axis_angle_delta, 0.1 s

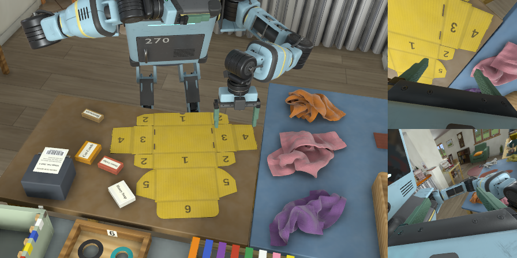R 378 62 441, -31 94 -16, 95 29 -15, 110. L 580 167 139, 14 -1 -99, 4 100 0, 110. Camera 1501 -100 1033, -71 10 -70, 12 99 2

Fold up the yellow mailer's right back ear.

right position: 2.5 0.7 2.2; rotation: 0.28 0.90 -0.35 22.1
left position: 0.0 0.0 0.0
